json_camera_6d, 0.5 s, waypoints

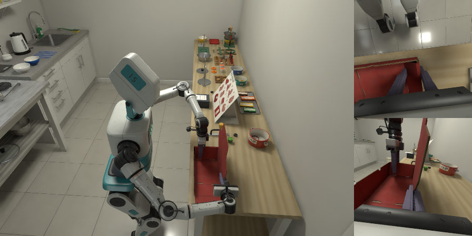R 264 341 1367, 4 -33 94, 100 4 -2, 3. L 156 234 1553, 0 80 60, 5 -60 80, 44. Base. Camera 1166, 0 -80 -61
{"right": {"position": [0.264, 0.341, 1.367], "rotation": [0.033, -0.943, -0.332, 0.999, 0.043, -0.024], "gripper": 0.003}, "left": {"position": [0.156, 0.234, 1.553], "rotation": [-0.999, -0.024, 0.040, 0.046, -0.603, 0.796], "gripper": 0.044}, "base": [0.000, 0.000, 0.000]}

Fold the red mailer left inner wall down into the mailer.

{"right": {"position": [0.263, 0.341, 1.369], "rotation": [0.029, -0.943, -0.331, 0.999, 0.038, -0.021], "gripper": 0.000}, "left": {"position": [0.156, 0.235, 1.574], "rotation": [-0.999, -0.024, 0.035, 0.042, -0.604, 0.796], "gripper": 0.004}, "base": [0.000, 0.000, 0.000]}
